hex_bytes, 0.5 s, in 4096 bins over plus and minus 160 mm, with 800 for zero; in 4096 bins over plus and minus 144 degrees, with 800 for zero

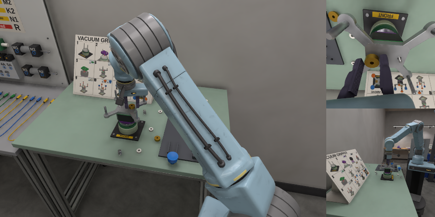R -129 513 662, -1 100 0, -99 -1 -13, 31. Base. Camera 651, 1 62 78, 100 -2 0

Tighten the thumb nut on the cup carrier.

8A679F8068018074A6911800800800
